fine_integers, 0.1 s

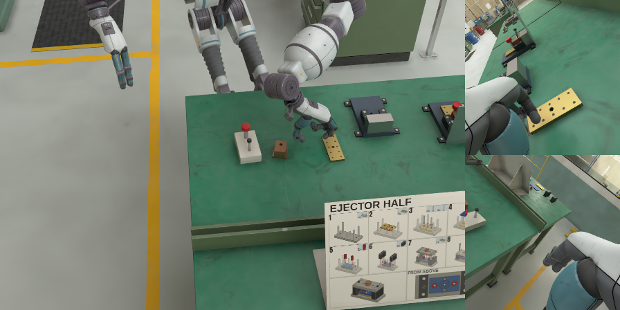R 540 -605 264, 0 0 -100, 100 0 0, 119, tips 21 -14 152, 30 130 154, 6 130 155. L 863 -70 33, 0 0 -100, -22 -98 0, 36, tips 22 -19 141, 23 -97 143, 9 -54 93. Base. Camera 1982 -800 1326, -65 25 -72, 39 92 -2
54012,-60541,26396,-22215,-22213,-7,11900,2126,-1354,15192,2996,12955,15362,573,13024,15452,86300,-7040,3271,31213,-3414,6,3615,2242,-1908,14123,2310,-9695,14336,854,-5432,9284,0,0,0

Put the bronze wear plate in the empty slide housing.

53996,-60515,26429,-22218,-22210,-15,11900,2125,-1353,15192,2996,12954,15362,572,13023,15453,87804,-5128,3874,31194,-3614,10,3684,2256,-1855,14176,2298,-9715,14290,853,-5487,9288,-2,1,1
